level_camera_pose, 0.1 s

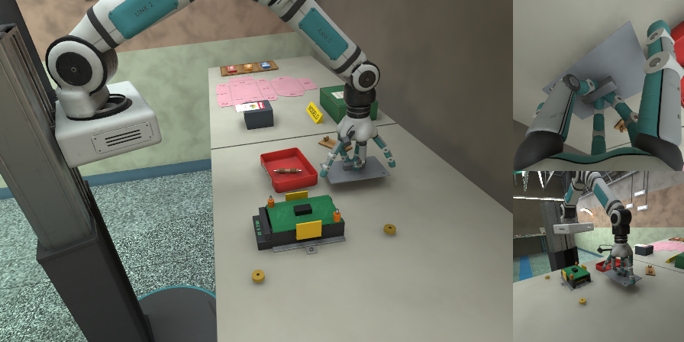R 233 493 800, 0 100 0, -12 0 99, 12, tips 0 -15 145, 97 -31 141, 7 12 146, -8 12 145, -96 -31 141. Base. Camera 555, -5 52 85, 100 9 0
R558623450500600500488500599012t500500500i500500500m500500500r500500500l500500500 B500500500

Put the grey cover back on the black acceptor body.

R550618441500600500488500599000t500518488i496501502m492485490r507486491l506502503
